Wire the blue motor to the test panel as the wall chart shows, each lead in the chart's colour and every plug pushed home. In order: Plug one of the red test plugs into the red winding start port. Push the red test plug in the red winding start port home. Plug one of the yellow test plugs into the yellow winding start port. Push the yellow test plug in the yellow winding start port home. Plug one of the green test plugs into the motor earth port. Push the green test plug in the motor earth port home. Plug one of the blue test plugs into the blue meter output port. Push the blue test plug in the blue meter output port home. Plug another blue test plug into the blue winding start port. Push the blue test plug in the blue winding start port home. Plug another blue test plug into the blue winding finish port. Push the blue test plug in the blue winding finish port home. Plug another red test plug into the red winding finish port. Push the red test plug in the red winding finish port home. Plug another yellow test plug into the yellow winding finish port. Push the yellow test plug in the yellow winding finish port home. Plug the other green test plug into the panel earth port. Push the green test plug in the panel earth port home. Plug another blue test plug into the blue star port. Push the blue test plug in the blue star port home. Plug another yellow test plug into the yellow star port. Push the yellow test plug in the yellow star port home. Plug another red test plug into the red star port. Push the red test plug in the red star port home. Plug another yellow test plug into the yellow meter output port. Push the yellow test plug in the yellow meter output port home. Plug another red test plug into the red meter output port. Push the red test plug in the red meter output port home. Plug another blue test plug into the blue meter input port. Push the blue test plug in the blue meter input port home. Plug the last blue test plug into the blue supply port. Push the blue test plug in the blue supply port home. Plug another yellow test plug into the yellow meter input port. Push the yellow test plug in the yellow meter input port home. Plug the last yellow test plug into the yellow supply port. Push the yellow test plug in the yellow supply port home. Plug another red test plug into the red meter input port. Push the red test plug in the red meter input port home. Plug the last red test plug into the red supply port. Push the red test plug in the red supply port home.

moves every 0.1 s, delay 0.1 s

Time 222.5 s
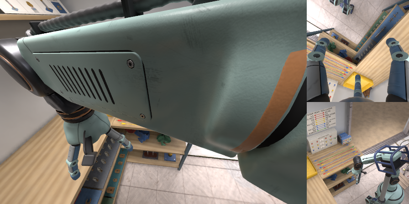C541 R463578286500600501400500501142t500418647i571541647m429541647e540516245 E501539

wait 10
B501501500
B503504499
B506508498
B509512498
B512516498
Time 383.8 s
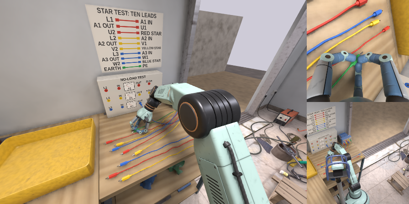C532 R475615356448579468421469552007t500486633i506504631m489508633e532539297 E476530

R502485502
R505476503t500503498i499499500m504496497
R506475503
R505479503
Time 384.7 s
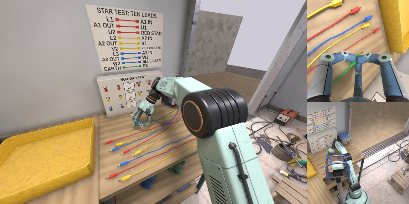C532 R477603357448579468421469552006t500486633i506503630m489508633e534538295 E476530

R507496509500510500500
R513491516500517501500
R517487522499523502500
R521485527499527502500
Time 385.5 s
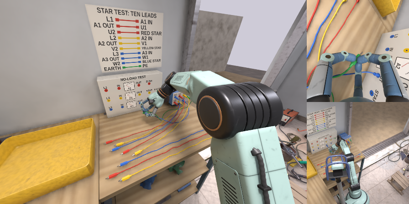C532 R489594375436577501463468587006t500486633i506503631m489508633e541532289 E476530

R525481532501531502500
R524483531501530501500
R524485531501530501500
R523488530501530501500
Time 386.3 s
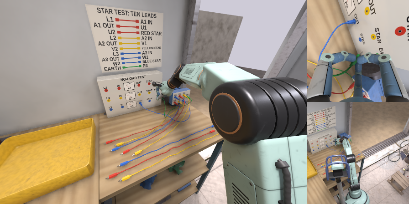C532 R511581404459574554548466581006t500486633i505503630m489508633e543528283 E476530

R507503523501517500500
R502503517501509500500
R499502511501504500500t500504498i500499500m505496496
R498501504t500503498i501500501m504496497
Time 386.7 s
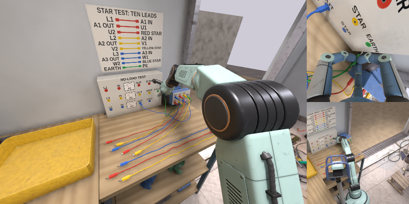C532 R516582414474572564567466566006t500486633i505503630m489508633e542530287 E476530

R499501501
hold
hold
R497500505
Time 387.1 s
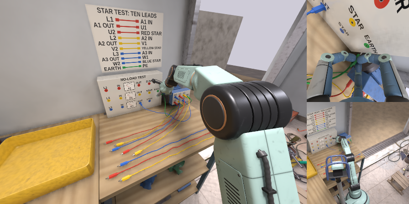C532 R515582415475572565568466565006t500486633i506503630m489508634e541531288 E476530

R495501510501499500500
R495502511
R495501511501500500500
R495500509
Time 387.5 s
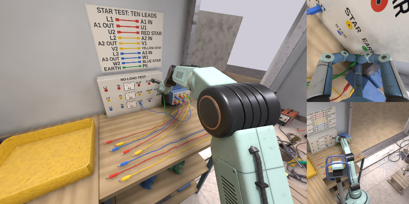C532 R514583418475572565567465565006t500486633i506503630m489508634e541533291 E476530

R497500506
R499500503
hold
hold
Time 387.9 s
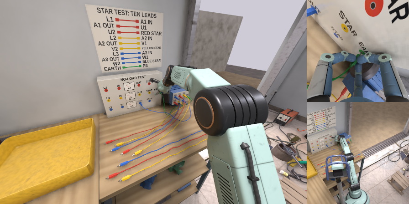C532 R513583421475571565568465565006t500486633i506503631m489508633e540535294 E476530

R499500500504500502500t500504498i499500500m505496496
R499499500507501504500t500506496i495498497m508494493
R499499501507502504500t500508495i493496495m511493491
R499500503506502503500
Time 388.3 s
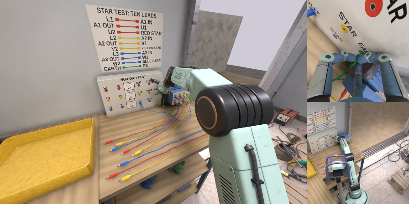C532 R512582421473567569569463562006t500486633i505503631m489507633e540534292 E476530

R499500504t500509494m512492490
R499500504t500510493i494497496m513491489
Rt500511492i494497496m515490487
Rt500512491m515490486
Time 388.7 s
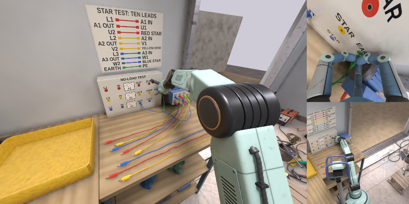C532 R512582422473563573571462559004t500486633i503502628m489507633e540533291 E476530

R499500502i495497497
Ri495497498
R499500502501500501500
R498500502504500502500
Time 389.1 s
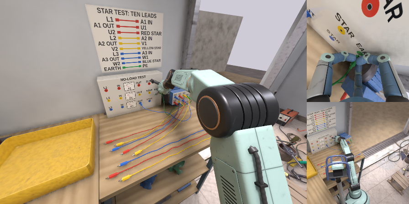C532 R512582422473563573571462559004t500486633i502502628m489508633e540533291 E476530

R499500501507500503500
R499499502506500502500
R499499504503500501500i496497499m515489486
R498499504
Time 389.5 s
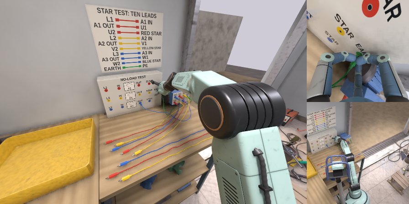C532 R512582423471556577572460557004t500486633i502501628m489507633e541532290 E476530

hold
hold
Ri497498500m516489485
hold
Rt500510493i498499500m512491489
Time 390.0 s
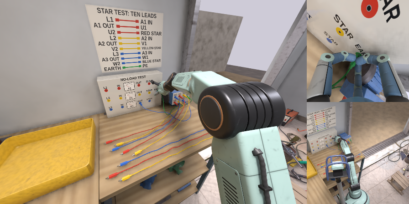C532 R512582423470556578572460556004t500486633i502501628m489507634e541532290 E476530

R499500502t500503498i499499500m504497497
Rt500499500i501500500m499500500
R500500500t500497500i503502500m497502500
R501500498499499500500t500495500i505503501m495503500
R502501494496497498500t500494500i510506503m495503500
R503502492494495496500t500498500i510506504m498501500
R504503491493495495500t500501499m500500499
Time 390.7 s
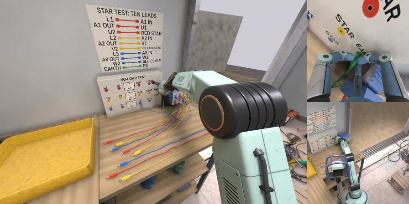C532 R512582422470558576571460559013t500481633i507504628m485509633e541532289 E476530

R504503492493496495500i505503502
R503501495495497497500
Ri501501501m500499500
hold
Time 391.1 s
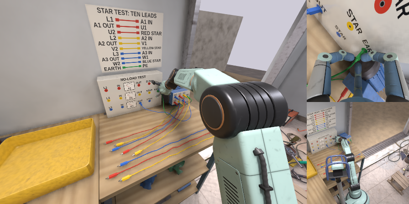C532 R513583418469566568564462566019t500482633i514508632m485510633e542532290 E476530

hold
Rt500505500i496498501m504497500
hold
Rt500505500i496497500m505498500
Rt500504500i495497500m505498500
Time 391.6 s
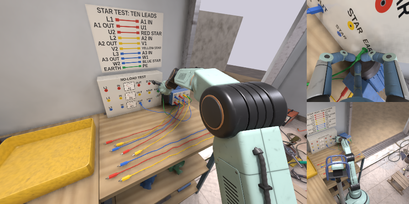C532 R514583418469567568564462567013t500486633i513508633m487507633e542532290 E476530

Rt500504500i495497500m505498500
Rt500504500i499500500m505497500
Rt500502499i497498498m503498498
Rt500505495i492495493m507495493
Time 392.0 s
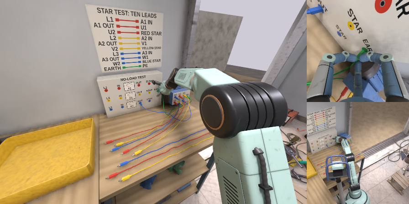C532 R514583418469566568564462567007t500489634i510506634m490506634e542532290 E476530

Rt500510493i487492490m513492489
Ri488493491
R499501502t500509494i490495494m511493491
R497501506i494497496
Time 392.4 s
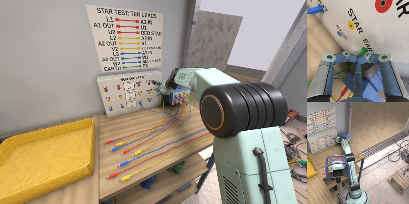C532 R514583418469567568564462567001t500490633i505503629m492506633e542532290 E476530

R495500509t500508495i493496496m511493492
R494501512t500509494i493496495m512493491
R495502511i492496495
R496502508t500509495i493497496
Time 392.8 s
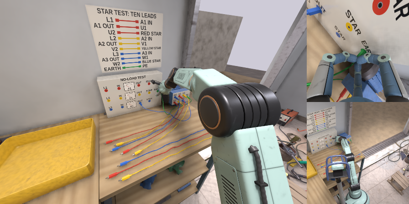C532 R513583420469567568564462567001t500489632i504502629m491505632e541533292 E476530

Rt500507496i495498498m510495494
Rt500505498i499500500m506497497
hold
R496503507t500504499i500501501m505498498
R497503506t500500499i504503502m501500499
R498503504t500495500i509506503m496503500
R499503501t500494500i511506503m494504500
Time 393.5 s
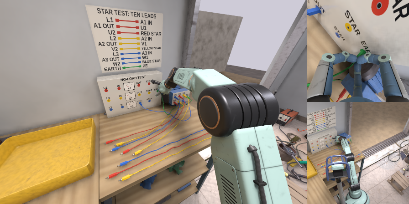C532 R513583420469567568564462567003t500489632i505503629m490505632e541533292 E476530

R501502497t500493501i511507504m494505501
R502501494t500497501i509505504m496503501
R503497492i503502502
R504495491i500500501
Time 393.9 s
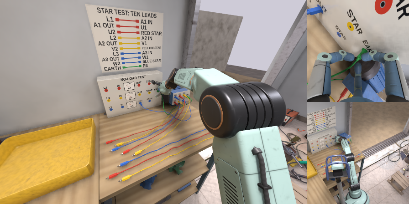C532 R513583418469566568564462567020t500482633i516509633m485509632e542532290 E476530

R503491487500497500500i499499499
R500490482499492499500
R494490476498485499500
R485495470498477499500m500499500
